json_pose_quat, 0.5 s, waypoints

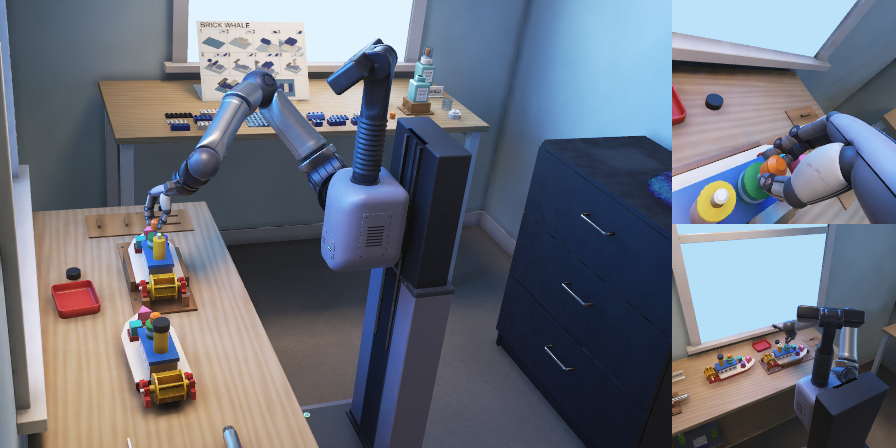R 506 -125 147, 21 14 -97, 50 -87 -2, 13, tips 13 25 104, 21 50 106, 5 52 105, -8 36 47. Base. Camera 757 1561 1063, -34 -82 -46, -94 33 11
{"arm": {"position": [0.506, -0.125, 0.147], "rotation": [0.042, -0.958, -0.256, -0.123], "gripper": 0.013, "thumb": [0.013, 0.025, 0.104], "index": [0.021, 0.050, 0.106], "middle": [0.005, 0.052, 0.105], "ring": [-0.008, 0.036, 0.047]}, "base": [0.000, 0.000, 0.000]}

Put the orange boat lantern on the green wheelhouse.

{"arm": {"position": [0.506, -0.124, 0.141], "rotation": [0.024, -0.958, -0.258, -0.121], "gripper": 0.000, "thumb": [0.015, 0.041, 0.099], "index": [0.019, 0.040, 0.102], "middle": [0.004, 0.044, 0.102]}}
